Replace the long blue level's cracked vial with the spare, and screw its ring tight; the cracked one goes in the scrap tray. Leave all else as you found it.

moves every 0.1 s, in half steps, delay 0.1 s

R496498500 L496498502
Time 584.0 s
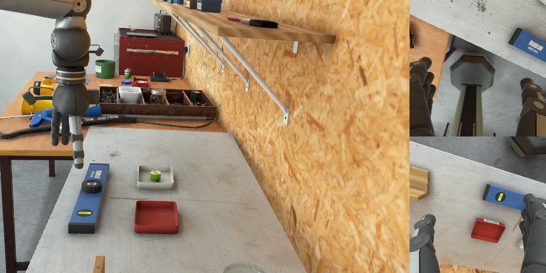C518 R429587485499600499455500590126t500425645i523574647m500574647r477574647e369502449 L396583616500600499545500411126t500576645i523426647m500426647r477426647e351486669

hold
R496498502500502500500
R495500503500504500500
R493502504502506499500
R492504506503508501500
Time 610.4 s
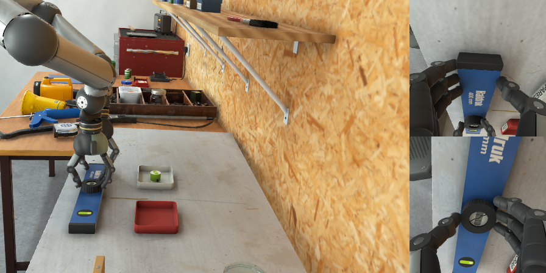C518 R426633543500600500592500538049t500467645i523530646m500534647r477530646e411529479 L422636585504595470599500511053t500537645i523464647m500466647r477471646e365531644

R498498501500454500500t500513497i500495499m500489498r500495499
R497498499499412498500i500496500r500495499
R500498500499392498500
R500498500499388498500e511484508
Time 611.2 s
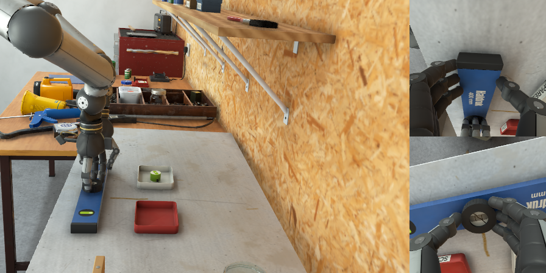C518 R426633543500600500480500598048t500468645i523524645m500534647r477528646e413525480 L422636586504595470599500511053t500537645i523464647m500466647r477471646e365531644

R500498504500390500500t500509498e512484512
R500498504500390500500
R499498507502388499500m500492499
R499498507501388497500
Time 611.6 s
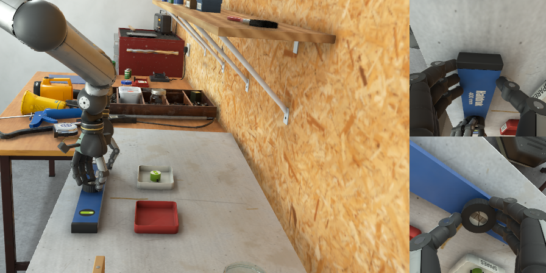C518 R427632543500600500414500552049t500467645i523525645m500533647r477528646e415521481 L422636586504595470599500511053t500537645i523464647m500466647r477471646e365531644

R497498508499388498500
R497498508500390500500e513484518
R495498509500388500500
R495498507501388497500
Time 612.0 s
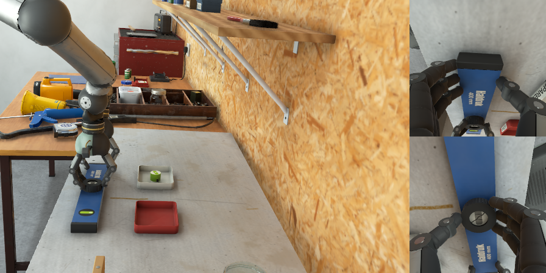C518 R427632543500600500404500471048t500468645i523525646m500534647r477528646e417518484 L422636586504595470599500511053t500537645i523464647m500466647r477471646e365531644

R494498505500388500500
R494498505500390500500
R494498505500390500500e512480516
R493498504500388500500
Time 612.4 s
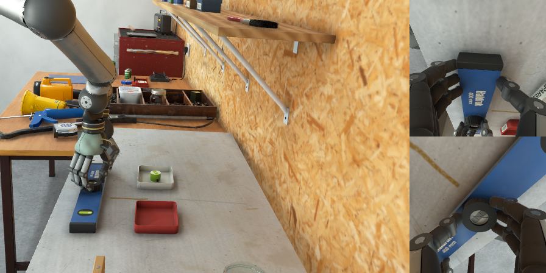C518 R427632543499600500447500415048t500469644i523526646m500534647r477528646e418516485 L422636586503595470599500511053t500537645i523464647m500466647r477471646e365531644

R495498503500386500500t500507499m500490498r500499499
R495498503502386499500t500506499
R494498501501388497500m500491498
R496498500499396498500m500490499r500499500e510480515
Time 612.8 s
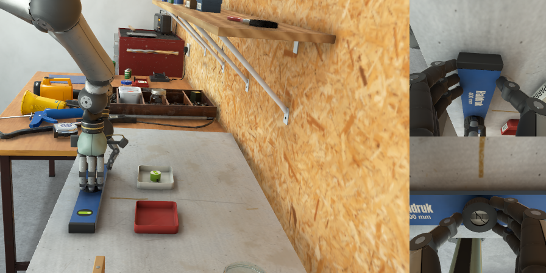C518 R427632544500600500538500408048t500469645i523526646m500535647r477528646e421511488 L422636586503595470599500511053t500537645i523464647m500466647r477471646e365531644

R498498501500434500500
R498498501500476500500
hold
hold
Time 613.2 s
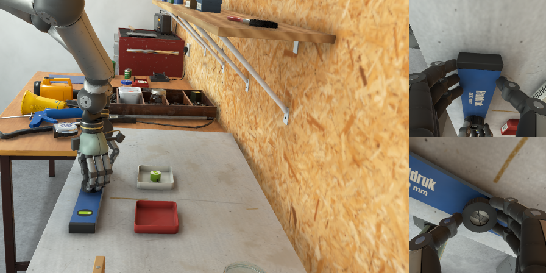C518 R426632544500600500564500423049t500469645i523526646m500535647r477528646e421510489 L422636586503595470599500511053t500537645i523464647m500466647r477471646e365531644

R499500503500504500500t500503499m500495499r500499500
R502500504500506500500t500499500m500499500r500500499
R501498502500508500500i500501500m500501500r500501500 Lm500519495r500508500
R499498503500508500500r500501500
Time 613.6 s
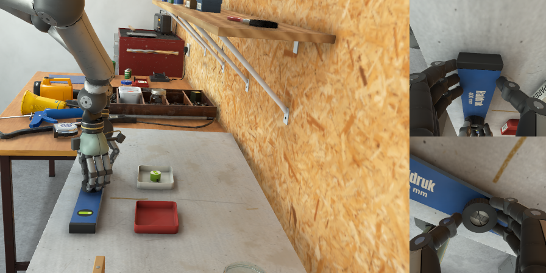C518 R427632544500600500561500421051t500467645i523526646m500536647r477529646e421510489 L422636586504595470599500511053t500537645i523464647m500466647r477471646e365531644

R499500503500514500500t500499500i500502500m500501500r500501500
R498500501500526500500i500502500m500501500r500501500
R498498501500558500500t500495500i500506500m500505500r500505500
R498498501500590500500t500491500i500512500m500509499r500510500
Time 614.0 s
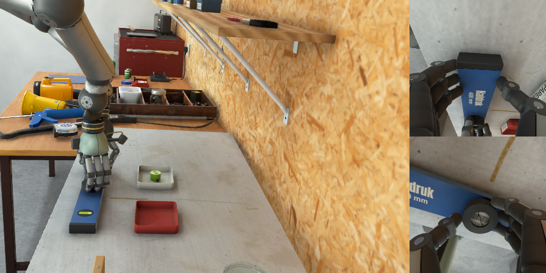C518 R427632544500600500547500412053t500467645i523528646m500538647r477532646e421510489 L422636586503595470599500511053t500537645i523464647m500466646r477471646e365531644

R498498501500606500500t500490500i500513501m500511499r500513500
R498498501500608500500m500505500r500508500
R500498500501610502500m500500501r500503500e494514492
R499498498501608502500m500497500r500499500
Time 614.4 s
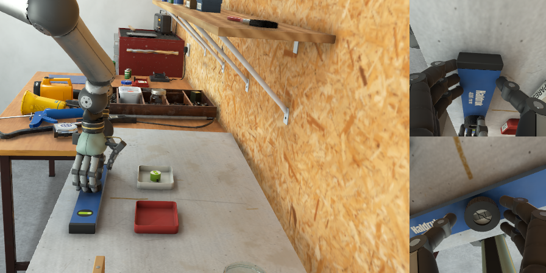C518 R427632544500600500472500404072t500458645i523541647m500547646r477543646e419514487 L422636585504595470599500511053t500537645i523464647m500466646r477471646e365531644

R497498499500608500500m500496500
R497500499500608500500
R498500501500610500500m500498500e494516496
R499498498500608500500
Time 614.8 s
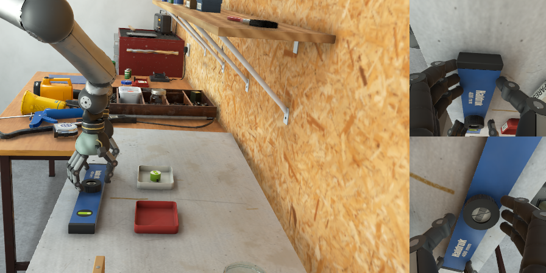C518 R427632544500600500407500463069t500457645i523542647m500543647r477542646e417518484 L422636585504595470599500511053t500537645i523464647m500466646r477471646e365531644

R497498499500610500500m500499500
R497498499501608502500
R497498499501606502500e495508494
R497498499500608500500
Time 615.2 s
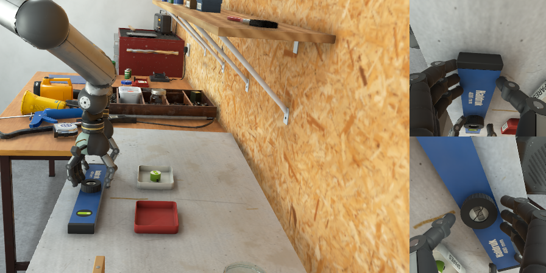C518 R427632543500600501406500534068t500457645i523542647m500543647r477542646e416521482 L422636585504595470599500511053t500537645i523464647m500466646r477471647e365531644

R496498500500608500500
R495498498501610502500
R495498498501610502500
R496498500500610500500e496510500
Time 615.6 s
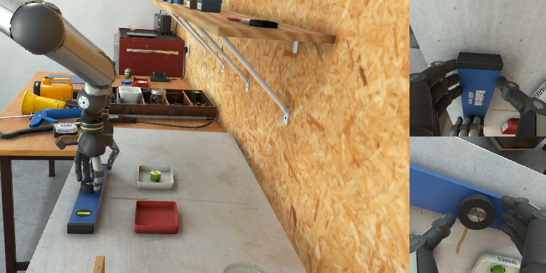C518 R427632543500600501469499595068t500457645i523542647m500542647r477542646e413524480 L422636585504595470599499511053t500536645i523464647m500466646r477471647e365531644

R496498500500608500500
R496498500501608502500
R496500500501606502500
R496500500500606500500
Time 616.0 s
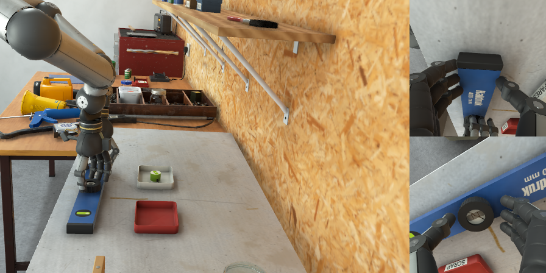C518 R426632543500600500538500593068t500457645i523542647m500542647r477542646e412526479 L422636585504595470599499510053t500536645i523464647m500466646r477471647e365531644

R495498503500610500500e496512502
R495498503501600502500
R496498502501562502500
R498498501500522500500
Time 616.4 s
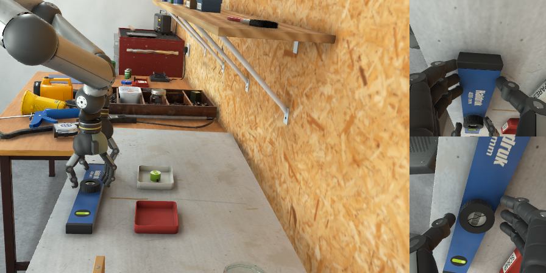C518 R425632543500600500591500542068t500457645i523542647m500542647r477542646e411529479 L422636585504595470599499510053t500536645i523464646m500466646r477470647e365531644

R498498501
hold
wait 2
Rt500504500i500497500m500497500r500496500 Lt500474494
Rt500507500i500493500m500493500r500493500
